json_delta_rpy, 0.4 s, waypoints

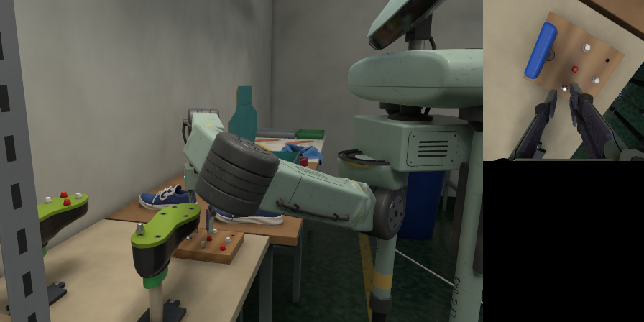R 557 -180 84, 3 -2 -100, -99 -10 -3, 21. Camera 568 680 420, -12 -97 -21, -99 12 0

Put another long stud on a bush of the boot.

{"arm": {"position": {"x": -0.9, "y": -0.9, "z": -41.9}, "rotation": {"roll": 1.0, "pitch": 1.5, "yaw": 2.9}}}
